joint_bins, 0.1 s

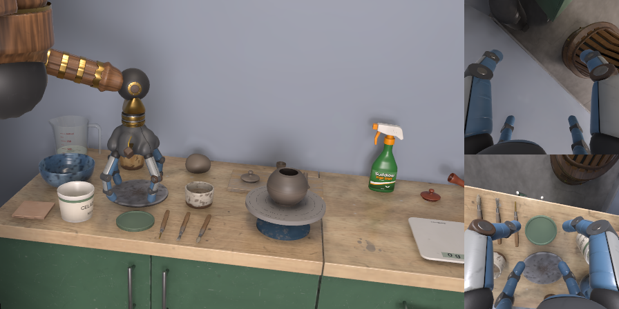R joints -47 90 109 113 98 73 58, 609 -285 107, 0 0 -100, 57 82 0, 119, tips 0 -69 179, 69 0 179, 0 69 179, -69 0 179. L joints -41 71 98 139 -72 -99 -8, 412 409 152, 0 0 -100, 0 -100 0, 195, tips 0 110 179, 110 0 179, 0 -110 179, -110 0 179. Torso joints 424. Camera -673 -672 753, 92 9 -38, 12 -99 6

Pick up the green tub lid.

129 129 131 127 128 125 128 155 128 128 128 128 128 128 128 128 128 128 128 128 128 128 128 128 128 128 128 255 128 128 128 128 128 128 128 128 128 128 128 128 127
